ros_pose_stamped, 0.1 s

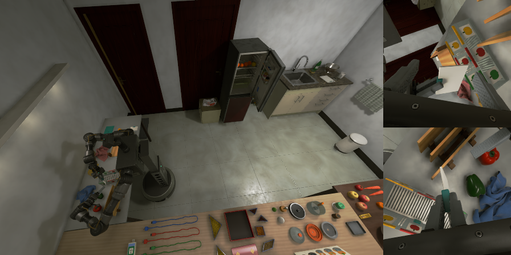R 411 110 241, -2 40 -92, 72 64 27, 11. L 396 227 236, -40 -80 -46, 64 12 -76, 94. Base. Camera -473 749 1702, -11 -60 -79, -98 21 -3
right_pose: {position: {x: 0.4114, y: 0.1100, z: 0.2413}, orientation: {x: -0.379, y: -0.903, z: -0.185, w: 0.087}}
right_gripper: {position: 0.0107}
left_pose: {position: {x: 0.3956, y: 0.2274, z: 0.2357}, orientation: {x: 0.411, y: 0.749, z: -0.520, w: 0.021}}
left_gripper: {position: 0.0936}
base: {forward: 0.0000, left: 0.0000, turn_left: 0.000}

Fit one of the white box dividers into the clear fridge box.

right_pose: {position: {x: 0.4182, y: 0.0916, z: 0.2330}, orientation: {x: -0.442, y: -0.868, z: -0.192, w: 0.117}}
right_gripper: {position: 0.0000}
left_pose: {position: {x: 0.3956, y: 0.2273, z: 0.2357}, orientation: {x: 0.411, y: 0.749, z: -0.520, w: 0.021}}
base: {forward: 0.0001, left: 0.0000, turn_left: 0.000}
